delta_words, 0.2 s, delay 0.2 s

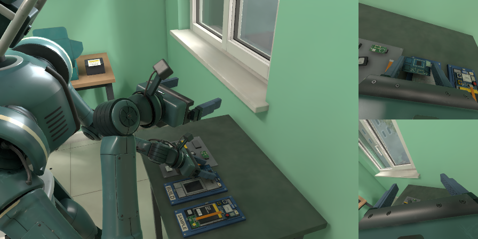R 23 287 574, 65 16 75, 74 12 -66, 110. L 80 711 809, 78 57 25, 31 -1 -95, 71. Base. Camera 757, -1 53 85, 100 3 0

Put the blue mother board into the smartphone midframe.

R right 0 L right 5 down 13 near 29 tipaway 0 close 3
